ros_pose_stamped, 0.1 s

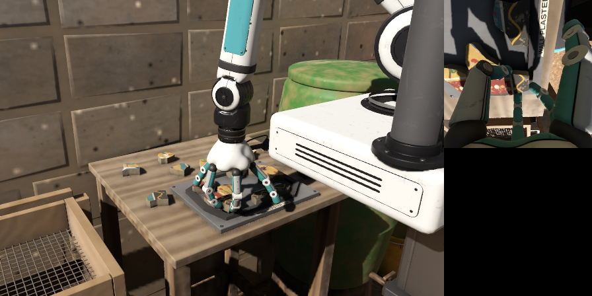R 355 149 44, 1 0 -100, -53 85 0, 45, tips 0 -31 146, 101 -33 138, 18 24 146, -18 25 146, -102 -33 138. Base. Camera -282 618 488, 76 -53 -37, -57 -82 1
pose: {position: {x: 0.3549, y: 0.1487, z: 0.0438}, orientation: {x: -0.273, y: 0.962, z: -0.001, w: 0.002}}
gripper: {position: 0.0447}
thumb: {thumb_x: 0.0000, thumb_y: -0.0308, thumb_z: 0.1462}
index: {index_x: 0.1008, index_y: -0.0330, index_z: 0.1380}
middle: {middle_x: 0.0175, middle_y: 0.0241, middle_z: 0.1464}
ring: {ring_x: -0.0181, ring_y: 0.0245, ring_z: 0.1462}
little: {little_x: -0.1021, little_y: -0.0334, little_z: 0.1376}
base: {forward: 0.0000, left: 0.0000, turn_left: 0.000}

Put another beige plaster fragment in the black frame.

pose: {position: {x: 0.3557, y: 0.1487, z: 0.0378}, orientation: {x: -0.273, y: 0.962, z: -0.001, w: 0.003}}
gripper: {position: 0.0295}
thumb: {thumb_x: 0.0000, thumb_y: -0.0280, thumb_z: 0.1449}
index: {index_x: 0.1009, index_y: -0.0331, index_z: 0.1379}
middle: {middle_x: 0.0164, middle_y: 0.0228, middle_z: 0.1453}
ring: {ring_x: -0.0162, ring_y: 0.0224, ring_z: 0.1452}
little: {little_x: -0.1017, little_y: -0.0334, little_z: 0.1379}
